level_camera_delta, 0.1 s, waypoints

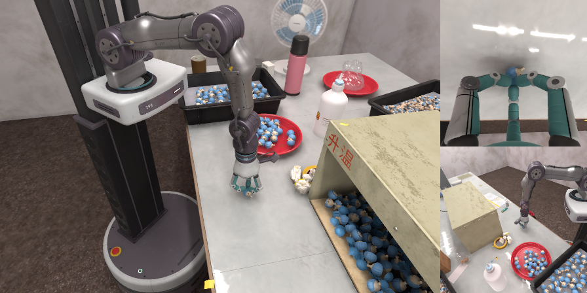R 78 623 551, 8 100 -4, -24 -2 -97, 7, tips 0 -10 111, 9 5 111, -9 5 111. Camera 646, 0 64 77, 100 1 0

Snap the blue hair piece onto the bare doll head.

R499495500500501499524t500485501i512507500m488507500
